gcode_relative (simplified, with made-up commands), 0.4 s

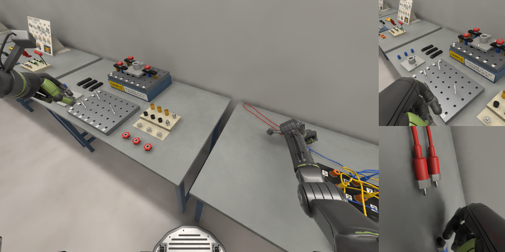R 505 -584 4, -43 -51 -75, 76 -65 0, 14, tips 17 26 106, 17 67 107, 7 43 71, -10 41 63, -22 39 56. L 468 361 338, 30 -35 -89, -76 -64 0, 11, tips 17 -28 106, 17 -65 108, 6 -43 74, -10 -40 66, -21 -39 59. Base. Head 0 48. Camera 102 0 620, 67 0 -75, 0 -100 0

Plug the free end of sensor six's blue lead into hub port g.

T1 G91 G1 X-0.7 Y0.2 Z3.7 A0.5 B-0.4 C0.5 S14.0
T1 M100 (middle) 0.0 -0.5 1.8
T1 M100 (ring) 0.1 0.0 2.3
T1 M100 (little) 0.7 0.6 1.0
T2 G91 G1 X0.0 Y0.0 Z0.0 A0.0 B0.0 C0.0 S11.1
